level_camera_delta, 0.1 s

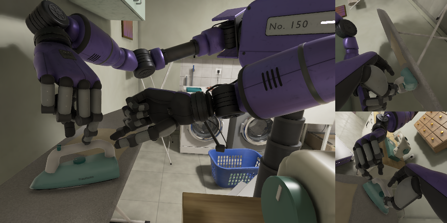R -243 213 470, -8 98 -15, 77 -3 -64, 26, tips 26 45 217, 37 119 220, 3 76 130, -17 71 116, -37 69 104. L -136 245 516, -84 34 -43, 46 0 -89, 23, tips 27 -49 217, 35 -120 220, 3 -75 129, -18 -70 116, -37 -69 104. Camera 1132, 1 29 96, 100 -4 0

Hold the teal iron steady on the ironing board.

R503518491500497501501t500499501i498499500m499500500r500500501l500500500 L486504493500500500501t499501501i499496500m500499500r500500501l501500500
